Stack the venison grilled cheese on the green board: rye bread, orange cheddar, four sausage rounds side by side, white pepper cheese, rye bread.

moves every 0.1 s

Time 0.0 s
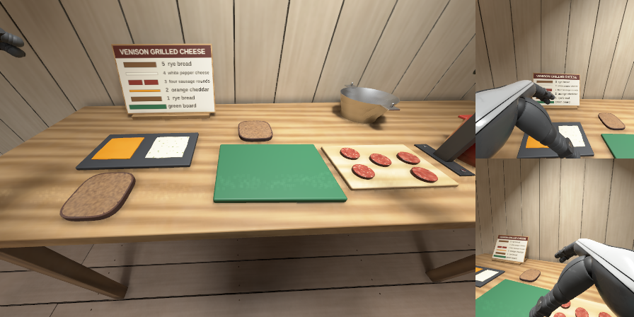C541 R581514296429564529505463593096t515488623i521606624m504606625e633551220 L422507306565567536532518407096t515512623i521394624m504394625e366544251

hold
Lm500502500
Li498500500m500519499
Li496500500m500544485
Li495500500m501556462
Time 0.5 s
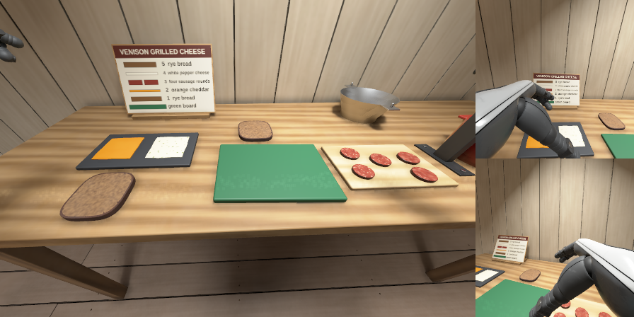C541 R581514296429564529505463593096t515488623i521606624m504606625e633551220 L422507306565567536532518407092t515512623i519394624m504415623e366544251

Lm502542456
Li498500500m502519468
hold
Lm500502493
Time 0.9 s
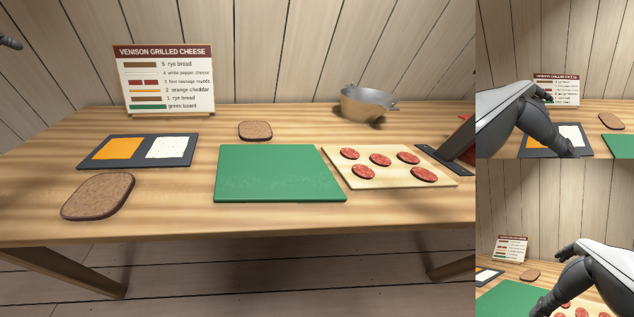C541 R581514296429564529505463593096t515488623i521606624m504606625e633551220 L422507306565567536532518407072t515512623i516395624m506456579e366544251

Lm500500495
Rm500498500
Ri498500500m500481499
Ri496500500m500456485
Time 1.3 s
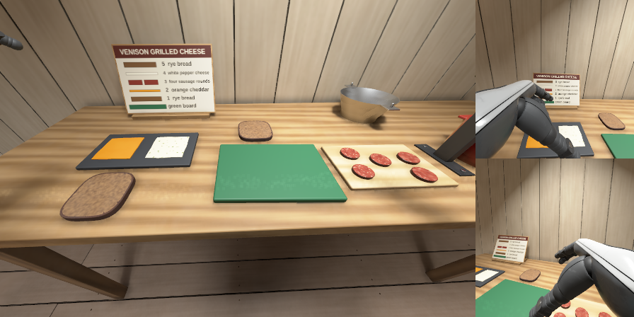C541 R581514296429564529505463593096t515488623i520606624m504595625e633551220 L422507306565567536532518407072t515512623i516395624m506456575e366544251

Ri495500500m501444462
Rm502457456
Ri498500500m502481468
hold
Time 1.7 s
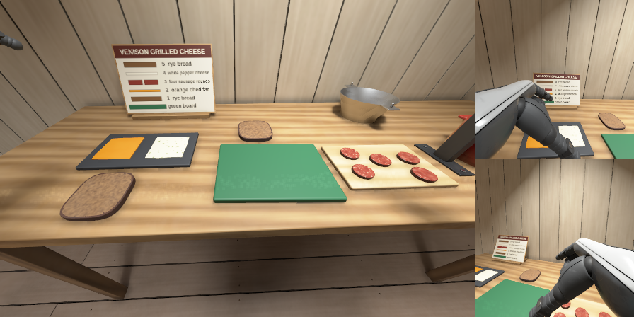C541 R581514296429564529505463593071t515488623i516604624m506544580e633551220 L422507306565567536532518407072t515512623i516395624m506456575e366544251

Rm501499493
Rm500500495
R500498500 L500498500
R500494499e500494498 L500494499e500494498
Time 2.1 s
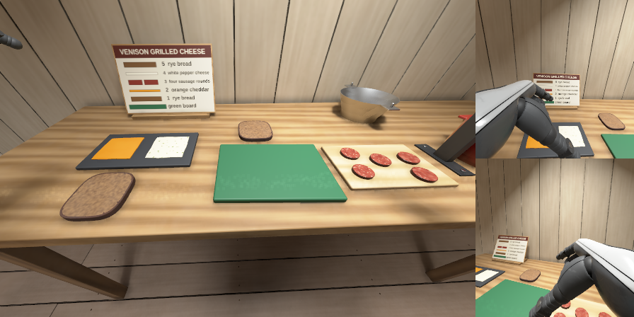C541 R581514296429564529505464593072t515488623i516605624m506544575e633551220 L422507306565567536532518407072t515512623i516395624m506456575e366544251

R500489498e499488496 L500489498e500489496
R500483498501500500500e499482495 L499484497501500500500e499484494
R500479498e500476493 L499480498e498478491
R499476499e501470491 L500476500e497471487
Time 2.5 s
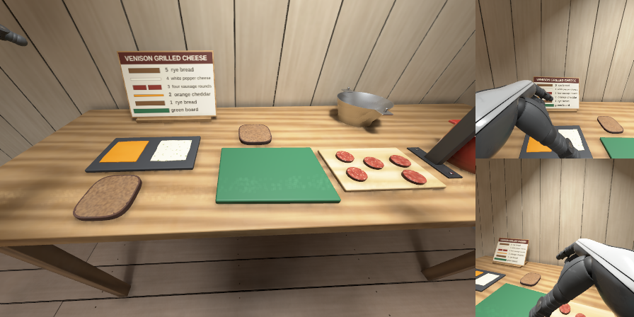C541 R581512299429564529505463593072t515488623i516605624m506544575e633550221 L423506309565566536532519407072t515512623i516395624m506456575e366544252

R500478499e500473492 L500477499e498474488
R500479499e499476494 L500479499e498476490
R500480501e499478496 L500480500e499477491
R500481501e499479497 L500481501e499478491
